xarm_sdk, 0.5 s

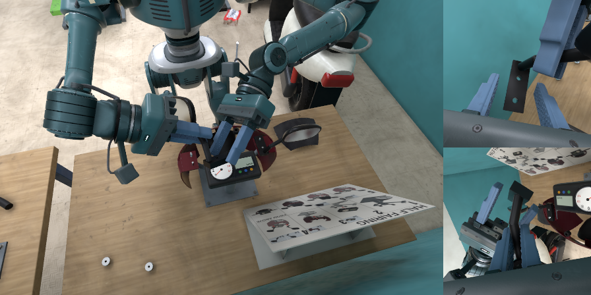R 532 -52 434, 11 85 -51, -2 -51 -86, 11. L 570 -22 412, 66 -65 -38, -71 -38 -60, 50. Base. Camera 749 -83 786, -45 15 -88, 29 96 1
right.set_servo_cartesian([532.1, -51.9, 433.6, -120.8, -2.5, -5.9])
right.set_gripper_position(84)
left.set_servo_cartesian([569.9, -21.9, 411.9, -122.1, -45.1, -110.5])
left.set_gripper_position(388)
base.move(0.0, 0.0, 0.0)

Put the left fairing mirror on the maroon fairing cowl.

right.set_servo_cartesian([532.0, -51.9, 434.2, -120.8, -2.4, -5.9])
right.set_gripper_position(0)
left.set_servo_cartesian([571.1, -23.2, 410.5, -122.1, -45.1, -110.5])
left.set_gripper_position(78)
